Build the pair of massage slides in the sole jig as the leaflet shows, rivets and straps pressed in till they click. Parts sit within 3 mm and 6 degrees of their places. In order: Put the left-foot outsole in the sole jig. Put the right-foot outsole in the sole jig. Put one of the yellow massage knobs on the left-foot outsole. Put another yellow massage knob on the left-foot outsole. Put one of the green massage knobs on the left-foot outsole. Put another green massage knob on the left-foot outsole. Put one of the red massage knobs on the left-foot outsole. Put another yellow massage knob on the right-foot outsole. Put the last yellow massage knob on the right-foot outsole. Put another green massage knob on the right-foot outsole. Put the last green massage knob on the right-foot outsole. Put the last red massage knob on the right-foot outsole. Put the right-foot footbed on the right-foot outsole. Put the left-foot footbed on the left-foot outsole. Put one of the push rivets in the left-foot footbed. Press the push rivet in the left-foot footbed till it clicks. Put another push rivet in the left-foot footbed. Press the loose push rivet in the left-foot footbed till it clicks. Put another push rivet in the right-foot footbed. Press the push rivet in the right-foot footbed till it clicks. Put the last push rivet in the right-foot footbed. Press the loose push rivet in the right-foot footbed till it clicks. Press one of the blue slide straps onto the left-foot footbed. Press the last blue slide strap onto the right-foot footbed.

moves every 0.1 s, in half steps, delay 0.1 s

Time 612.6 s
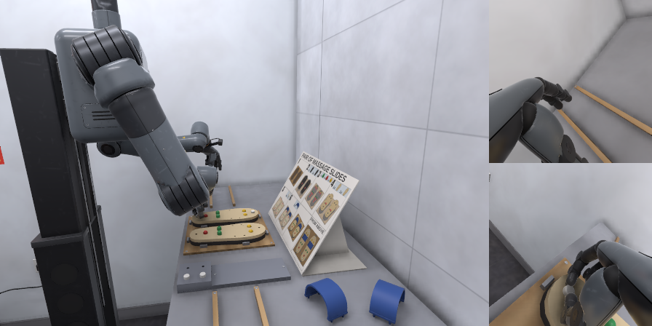C514 R452614497499600503462497592003t516532607i525557609m506544564r487542557e466548388 L463581555500600500477500403096t516513622i529394623m506393625r487460567e368540517

hold
Rt502505498i500494496
Rt500501500i500499500
Rt500499500i500501500
Rt500498500i500502500
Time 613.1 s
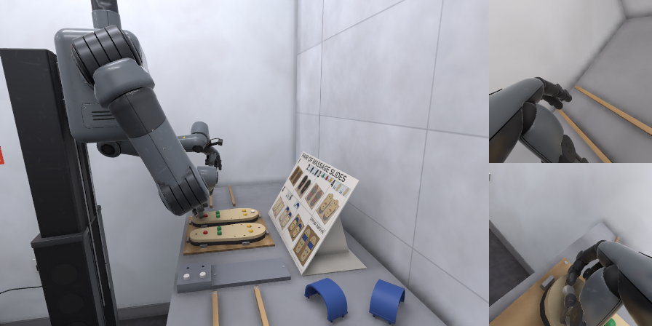C514 R452614497499600503462497592003t517532607i525557609m506544564r487542557e466548388 L463581555500600500477500403096t516513622i529394623m506393625r487460567e368540517

Rt500497500i500503500
Rt500497500i500503500
Rt500495500i501507500m500499504r500499503
Rt501498500m500500506r500499505
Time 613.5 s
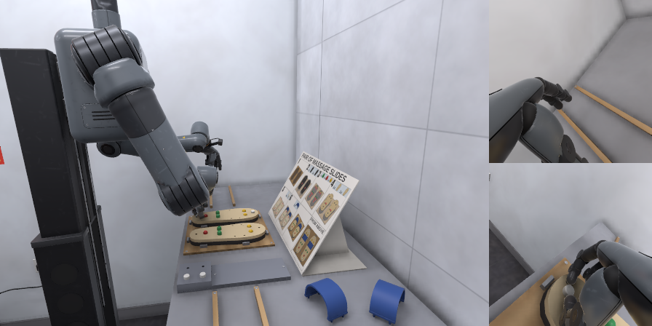C514 R452614497499600503462497592008t516528607i525561610m506544564r487542557e466548388 L463581555500600500477500403096t516513622i529394623m506393625r487460567e368540517

Rm500499507r500499508
Rm500500506
Rm500500505r500500505
R500498500
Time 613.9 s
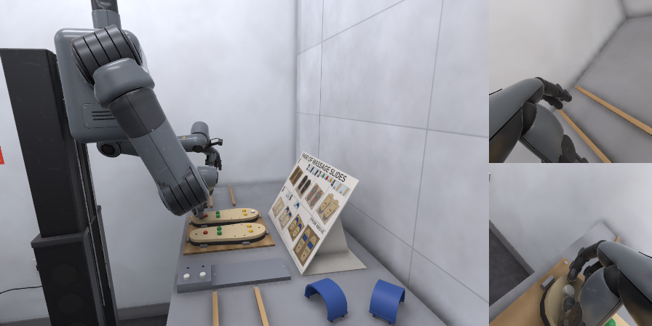C514 R452614497499600503462497592011t517527607i526566609m506543571r487541564e466548388 L463581555500600500477500403096t516513622i529394623m506393625r487460567e368540517

R500494500
R500488500
R500486500
R501486498
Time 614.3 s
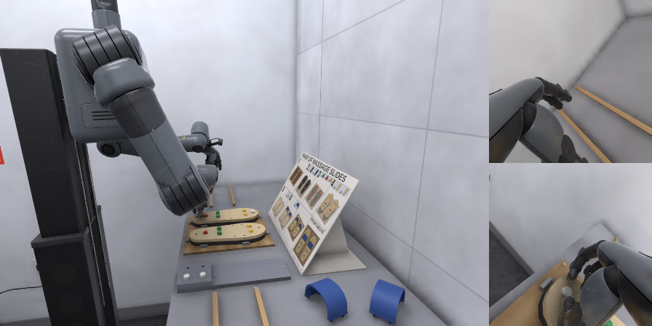C514 R451612497499600503462497592012t517527607i526566609m506544574r487541566e466548388 L463581555500600500477500403096t516513622i529394623m506393625r487460567e368540517

R501490498
R500494500
hold
hold
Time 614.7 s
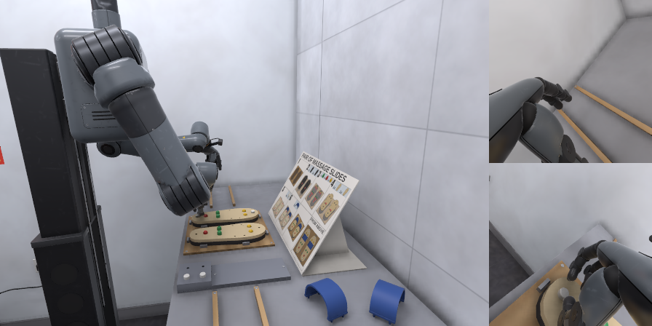C514 R452611497499600503462497592012t517527607i526566609m506544574r487541566e466547387 L463581555500600500477500403096t516513622i529394623m506393625r487460567e368540517

Rt500502500i500497499
Rt500505500i500494499
hold
Ri500495500
Ri500496500
Rt500501500i500496500
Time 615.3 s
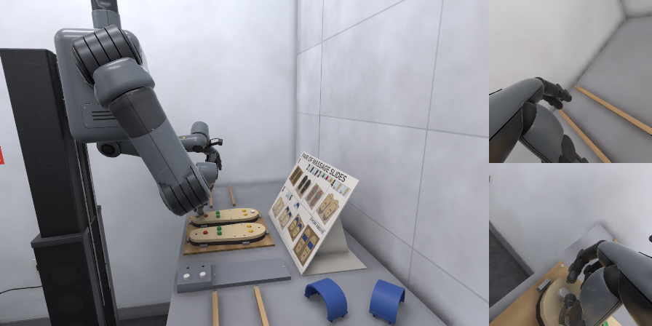C514 R452611497499600503462497592004t517531607i525560609m506544574r487541566e466547387 L463581555500600500477500403096t516513622i529394623m506393625r487460567e368540517

Rt500501500i500495500
Rt500503500i500495500
Rt500504500i500495500
Rt500504500i500495500
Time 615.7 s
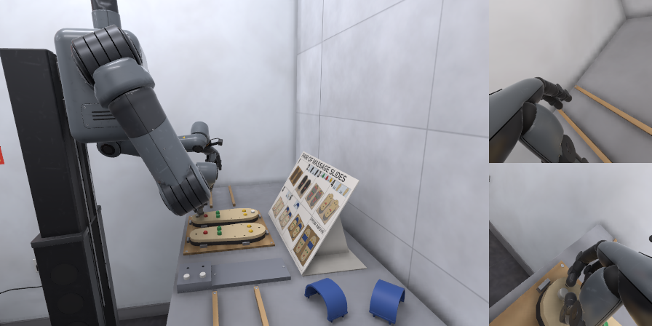C514 R452611497499600503462497592000t518533607i525556609m506544574r487541566e466547387 L463581555500600500477500403096t516513622i529394623m506393625r487460567e368540517

Rt500504500
Rt500504500
Rt500504500
R500504500t500505500
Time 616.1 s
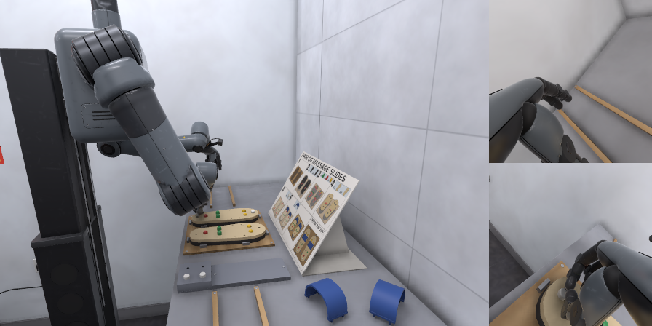C514 R452611497499600503462497592000t517537608i524550609m506544574r487541566e466547387 L463581555500600500477500403096t516513622i529394623m506393625r487460567e368540517

R500510500t500501499i500498499
R499512502t501502498i500497498m500500498r500500498
R499510502m500500497r500500497
R500510500
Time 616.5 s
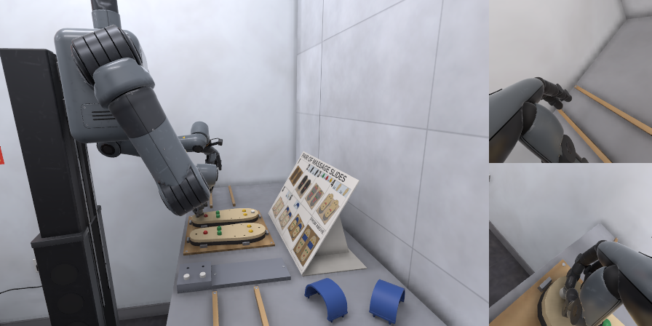C514 R452612498498600503462497592000t517539608i524550609m506544574r487541566e466548388 L463581555500600500477500403096t516513622i529394623m506393625r487460567e368540517

R499512497t500502499i500498499m500500497r500500497
R499516497t501506498i500495497
R499520497t501509496i499492495m500500497r500500497
R501524498t501510496i499491495m500500497r500500497
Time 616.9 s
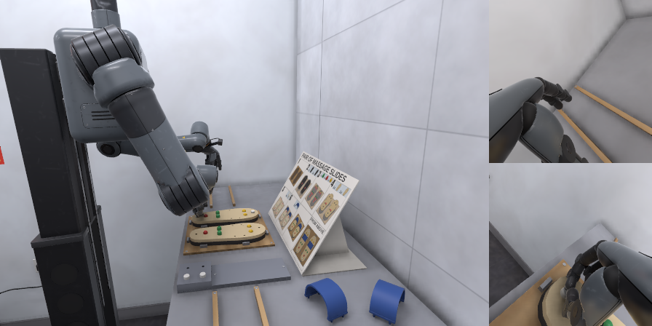C514 R451613498498600504462496592000t517539606i524550608m506544570r487541562e466548388 L463581554500600500477500403096t516513622i529394623m506393625r487460567e368540517

R501500503m500500497
R500500500m500500497r500501497
Rt502510496m500500497
Rr500501498
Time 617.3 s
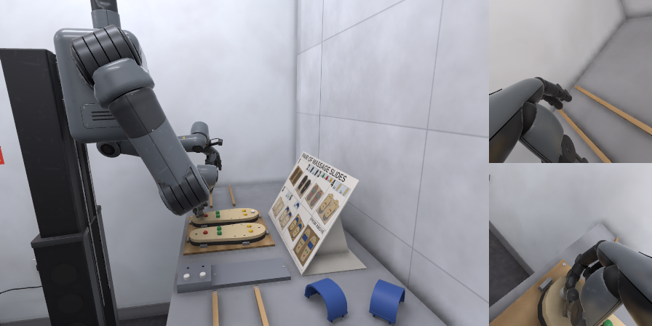C514 R451613498498600503462497592000t517539607i524550609m506544567r487541560e466548389 L463581554500600500477500403096t516513622i529394623m506393625r487460567e368540517

Rm500501498r500501498
hold
Rm500501499
R501500498
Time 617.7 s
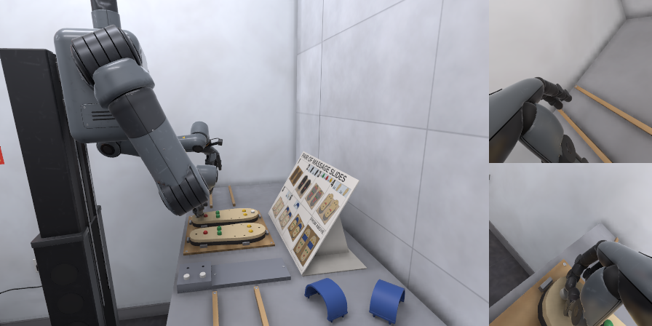C514 R451613498499600503462497592000t516541606i524548608m506544564r486542557e466548388 L463581554500600500477500403096t516513622i529394623m506393625r487460567e368540517

R502482494500502500500t502504498i500498497m500500502r500500502
R504460486500504500500t502494502i501508500m500500506r500498506
R509450460500510500500t501487502i501516501m500499510r500497507
R516454428500518500500t500486503i501516502m500499508r500499505
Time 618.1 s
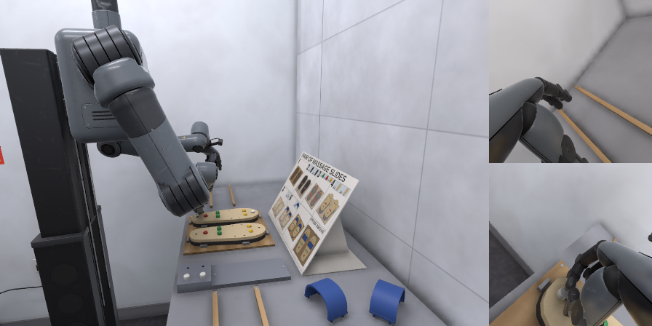C514 R452611497499600503463497593000t516541606i524549608m506545565r486542557e466548386 L463581555500600500477500403096t516513622i529394623m506393625r487460567e368540517

R519470406500522500500t500490501i501511501m500500505r500500506
R522484394498526499500t500496499m500500502r500500504
R523496390498528499500
R525500391500528500500
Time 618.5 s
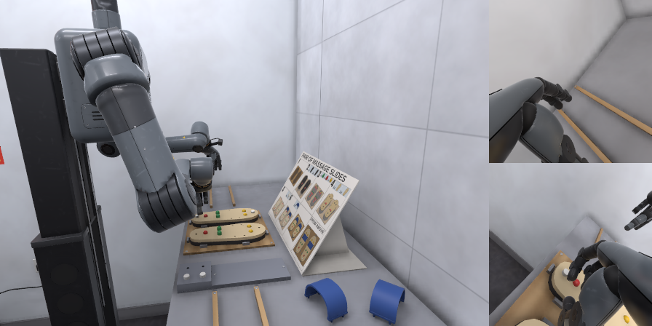C514 R455602478499600503478497598012t517527608i526566609m506544574r487540566e461546365 L463581554500600500477500403096t516513622i529394623m506393625r487460567e368540517

R523502392500526500500
R523502392498526499500
R523500390498528499500
R523500392500528500500
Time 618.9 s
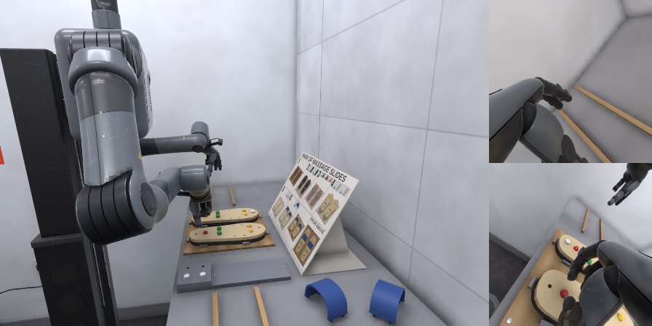C514 R460602454500600503499497600012t517527607i526566609m506544575r487540567e450538342 L463581555500600500477500403096t516513622i529394623m506393625r487460567e368540517

R523502392500526500500
R523502392498526499500
R523506390498528499500
R523510392498528499500
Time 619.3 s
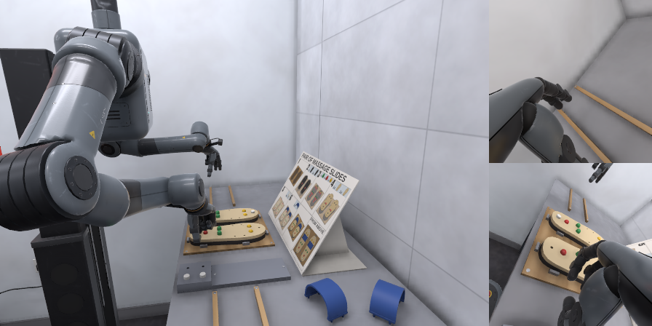C514 R465601430500600503519497598012t517527607i526566609m506544575r487540567e438522325 L463581554500600500477500403096t516513622i529394623m506393625r487460567e368540517

R520524402498524499500
R518540418500520500500
R511546448500514500500
R506542476
